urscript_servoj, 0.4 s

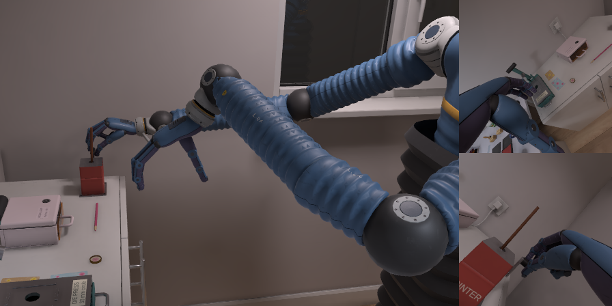R joints 39 47 -34 63 45 -3 11, 968 -628 915, 72 0 -70, 70 0 72, 14, tips 16 28 145, 24 57 143, 6 57 142, -9 33 62. L joints 74 24 -72 99 42 -90 67, 774 -24 1084, 0 0 -100, -100 0 0, 116, tips 15 27 139, 23 -111 142, 6 -111 142, -11 -111 137. Torso joints 483. Camera 872 990 1579, -20 -90 -39, -98 20 3
servoj([0.6765, 0.8185, -0.5988, 1.0953, 0.7796, -0.0531, 0.1910]) # right
rq_move(225) # right
set_thumb([0.016, 0.028, 0.145]) # right
set_index([0.024, 0.057, 0.143]) # right
set_middle([0.006, 0.057, 0.142]) # right
set_ring([-0.009, 0.033, 0.062]) # right
servoj([1.2877, 0.4142, -1.2481, 1.7247, 0.7319, -1.5664, 1.1677]) # left
rq_move(0) # left
set_thumb([0.015, 0.027, 0.139]) # left
set_index([0.023, -0.111, 0.142]) # left
set_middle([0.006, -0.111, 0.142]) # left
set_ring([-0.011, -0.111, 0.137]) # left
set_torso([0.483])

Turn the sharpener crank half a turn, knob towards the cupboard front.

servoj([0.5450, 0.7776, -0.4785, 1.1037, 0.7421, 0.1528, 0.1457]) # right
rq_move(254) # right
set_thumb([0.016, 0.029, 0.145]) # right
set_index([0.023, 0.051, 0.141]) # right
set_middle([0.006, 0.054, 0.141]) # right
set_ring([-0.009, 0.033, 0.061]) # right
servoj([1.2875, 0.4131, -1.2486, 1.7201, 0.7318, -1.5651, 1.1658]) # left
